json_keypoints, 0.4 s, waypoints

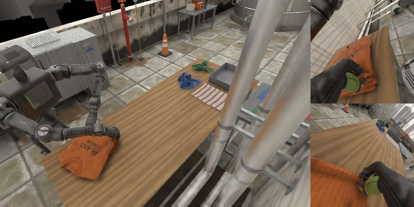R 578 84 59, -1 -7 -100, 26 96 -7, 3, tips 18 40 123, 25 57 126, 4 58 126, -13 52 122, -28 52 109. L 369 84 61, 1 -9 -100, -23 97 -9, 3, tips 15 -44 122, 21 -61 125, 4 -63 125, -12 -59 122, -27 -57 109. Base. Camera 1216 -457 1113, -33 65 -68, 91 42 -4
{"right": {"points": [579.3, 92.6, 178.6, 575.2, 72.9, 59.8, 581.1, 94.9, 58.1], "thumb": [18.5, 40.0, 123.5], "index": [25.0, 57.3, 125.9], "middle": [4.4, 58.5, 126.0], "ring": [-13.0, 51.7, 121.7], "little": [-28.0, 52.2, 109.0]}, "left": {"points": [368.0, 94.2, 180.6, 366.1, 94.9, 60.0, 371.4, 72.4, 62.0], "thumb": [14.5, -43.6, 121.6], "index": [21.4, -60.7, 125.5], "middle": [3.8, -62.8, 125.5], "ring": [-12.3, -58.7, 122.1], "little": [-27.3, -57.4, 109.1]}, "base": [0.0, 0.0, 0.000]}

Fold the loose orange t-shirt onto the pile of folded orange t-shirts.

{"right": {"points": [579.9, 93.7, 178.1, 571.1, 55.8, 60.9, 586.1, 111.9, 56.1], "thumb": [14.6, 17.4, 124.4], "index": [21.0, 74.2, 125.1], "middle": [4.1, 73.3, 125.0], "ring": [-12.2, 70.8, 121.6], "little": [-27.6, 76.1, 109.3]}, "left": {"points": [368.0, 94.4, 180.4, 361.8, 113.2, 58.3, 375.5, 54.7, 63.5], "thumb": [14.8, -17.4, 124.4], "index": [21.1, -74.9, 125.2], "middle": [4.0, -75.0, 125.3], "ring": [-12.5, -71.7, 121.4], "little": [-27.4, -73.3, 109.7]}, "base": [0.1, -0.1, 0.000]}
